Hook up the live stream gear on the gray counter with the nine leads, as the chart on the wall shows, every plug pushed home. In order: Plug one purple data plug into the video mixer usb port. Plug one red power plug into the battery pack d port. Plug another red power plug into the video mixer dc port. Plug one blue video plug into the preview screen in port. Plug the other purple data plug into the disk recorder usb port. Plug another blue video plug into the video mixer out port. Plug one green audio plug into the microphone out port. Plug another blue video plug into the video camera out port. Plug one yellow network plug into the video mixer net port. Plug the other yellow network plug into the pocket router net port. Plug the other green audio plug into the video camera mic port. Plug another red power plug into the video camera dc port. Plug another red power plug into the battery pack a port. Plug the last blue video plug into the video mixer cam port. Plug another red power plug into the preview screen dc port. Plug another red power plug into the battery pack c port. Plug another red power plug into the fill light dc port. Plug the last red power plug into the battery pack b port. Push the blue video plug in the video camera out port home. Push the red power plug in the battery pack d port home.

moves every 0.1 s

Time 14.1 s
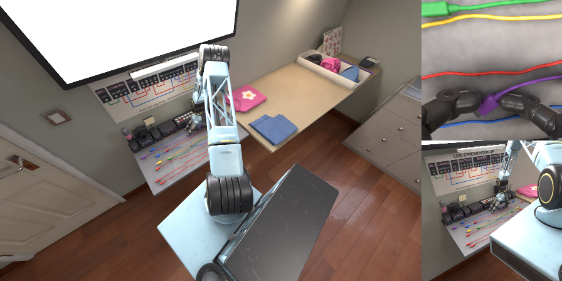C554 R477745455499600499409499459020t500475657i530617663m500518659r470617663e502578400

R500501500500498500500t500505498i500492506m500492497r500492506
R500501499500499500500t500505498i500492506m500492497r500492505
Rt500505499i500492505m500492497r500492505
Rt500505499i500494504m500492497r500492505
Rt500505499m500492497r500492505
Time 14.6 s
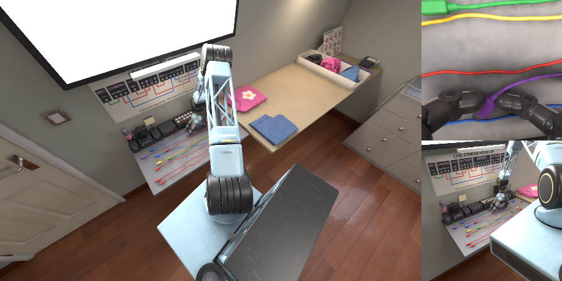C554 R476745455497600499409497458015t500478657i530611668m500516659r470611668e504578400

Rt500505498i500493505m500491496r500492505
Rt500506498r500492505
Ri500494504r500492505
R502503501i500497502m500492497r500492505
Ri500498501m500491497r500492505
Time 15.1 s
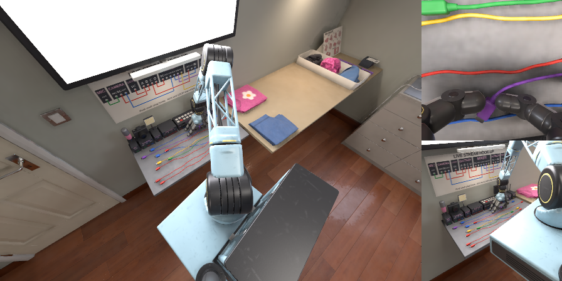C554 R476745455497600498410496457010t500480657i530609669m500514659r470608669e505578401

R502503501501500498500t500505498r500492505
hold
Rt500506498m500490496r500493504
Rm500490495r500494503
Rt500505498i500496502m500491496r500497502
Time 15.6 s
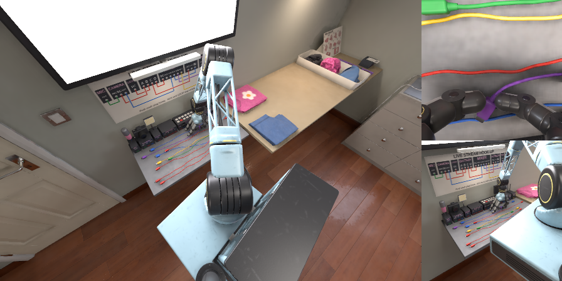C554 R476744455496600498410496457009t500481657i530608670m500514660r470607670e506578401

R502505501t500503499i500505497m500497498r500505497
R503505498t500499500i500518486m500503500r500511492
R503505494i500513490m500505500
R502504492t500498501r500512490
Ri500506494m500504501r500507494
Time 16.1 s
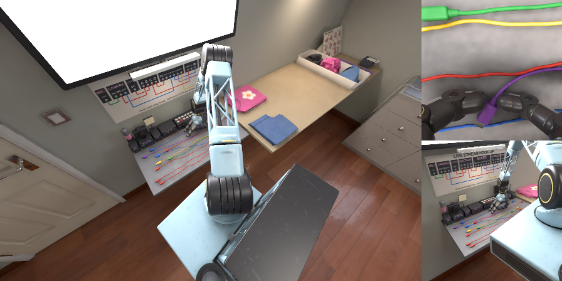C555 R477746453498600499410497457014t500480657i530620661m500517660r470618662e504578400

Ri500505496r500508493
Rr500504497
Rt500498501
Rt500501501m500499500
R499500500500500501500t500504501m500495500
